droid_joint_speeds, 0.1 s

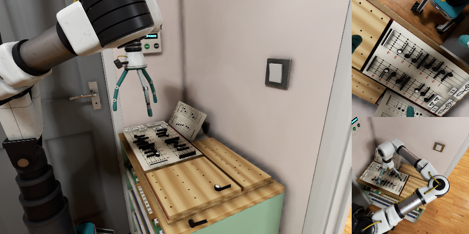R joints 117 40 -97 113 -72 90 153, 420 -83 1023, 0 0 -100, -14 99 0, 175, tips 0 -97 199, 84 49 200, -83 48 199. Torso joints 299. Base. Camera 280 -841 1249, 33 88 -34, 93 -37 -5

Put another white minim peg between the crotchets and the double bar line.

done
